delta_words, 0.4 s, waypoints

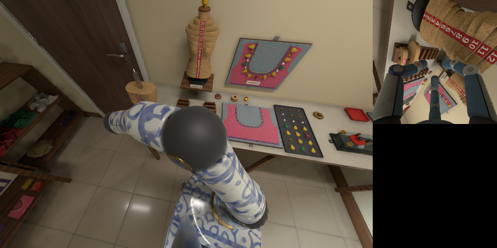R -185 516 398, 17 70 70, 16 -72 68, 36, tips 0 -26 147, 22 13 146, -22 13 147. Base. Camera 742, 0 84 54, 100 0 0

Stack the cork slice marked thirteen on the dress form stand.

R right 72 down 73 away 26 tipnear 26 ccw 1 tipleft 6 open 1i500500500m500500500 B500500500
